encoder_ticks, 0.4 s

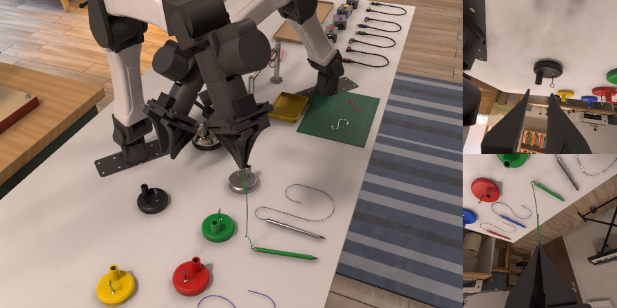R joints 16 7 77 64 95 10, 428 -199 223, 53 7 -85, -9 100 3, 2. L joints 78 35 74 26 95 4, 189 -249 91, 23 -67 -71, 95 32 1, 30. Camera 905 -460 714, -67 34 -66, 47 88 -3
2232,2127,2922,2778,3124,2162,2,2933,2451,2889,2346,3125,2097,30

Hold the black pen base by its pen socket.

2206,2074,2954,2772,3113,2147,2,2925,2640,2588,2453,3116,2090,30
